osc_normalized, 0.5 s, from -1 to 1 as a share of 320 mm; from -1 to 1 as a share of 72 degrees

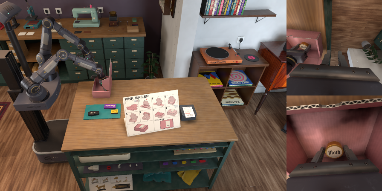R 607 1 18, 17 0 -99, 4 100 0, 65. L 502 208 160, 37 -2 -93, 4 100 0, 24. Base. Camera 806 -1535 1249, 8 75 -66, 100 -10 1

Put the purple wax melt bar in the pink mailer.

[-0.113, -0.079, 0.317, -0.006, 0.001, 0.001, -0.12, 0.000, 0.000, 0.000, 0.000, 0.000, 0.000, 0.56, 0.000, 0.000, 0.000]
